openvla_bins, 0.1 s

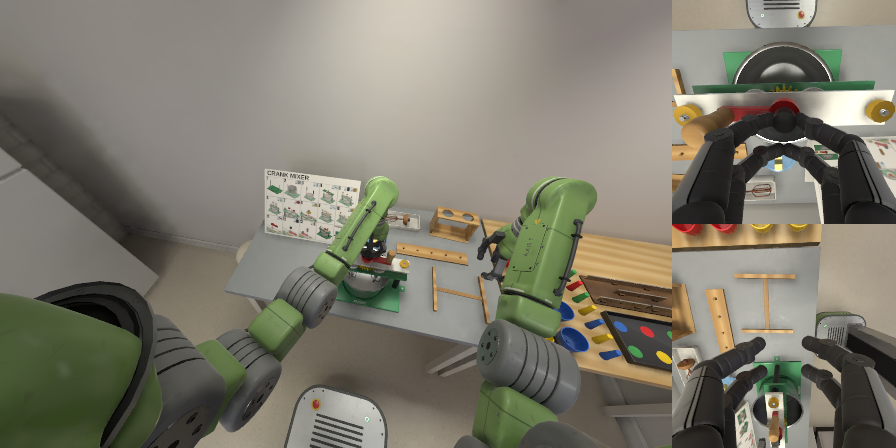R 425 117 617, 0 65 76, -21 74 -64, 40, tips 19 -28 147, 18 28 147, -18 28 146, -18 -28 146. L 113 85 765, -1 66 75, -97 -20 17, 18, tips 19 17 146, 18 -17 146, -18 -6 141, -18 6 141. Base. Camera 837, 0 -66 -75

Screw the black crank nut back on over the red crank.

128 128 128 128 128 128 80 128 128 128 128 128 128 128 128 128 128 128 128 131 129 127 128 155 159 7 128 128 128 128 128 128 128 128 128 128 128 128 128 128 128
